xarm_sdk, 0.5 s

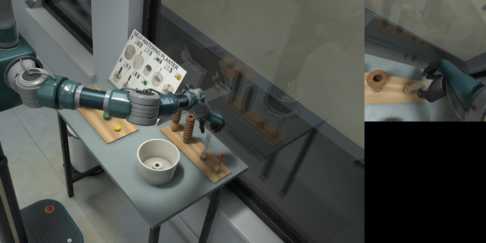R 672 -383 183, 0 1 -100, 93 -37 0, 38, tips 15 20 125, 24 73 125, 6 73 125, -10 40 66, -21 39 59. Base. Camera -267 -1147 1313, 52 52 -68, 77 -62 12
arm.set_servo_cartesian([671.7, -382.6, 183.1, -179.9, -0.6, 68.3])
arm.set_gripper_position(339)
arm.move_thumb(15.1, 20.0, 124.6)
arm.move_index(23.8, 73.4, 125.1)
arm.move_middle(5.9, 73.2, 124.8)
arm.move_ring(-10.5, 40.1, 66.1)
arm.move_little(-21.1, 39.4, 59.2)
base.move(0.0, 0.0, 0.0)

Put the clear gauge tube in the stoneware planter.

arm.set_servo_cartesian([672.4, -385.5, 149.2, -179.9, -0.7, 68.2])
arm.set_gripper_position(241)
arm.move_thumb(15.1, 26.0, 123.6)
arm.move_index(23.8, 68.3, 125.1)
arm.move_middle(5.9, 68.1, 124.8)
arm.move_ring(-10.6, 40.2, 65.9)
arm.move_little(-20.7, 39.5, 59.2)
base.move(0.0, -0.1, 0.0)
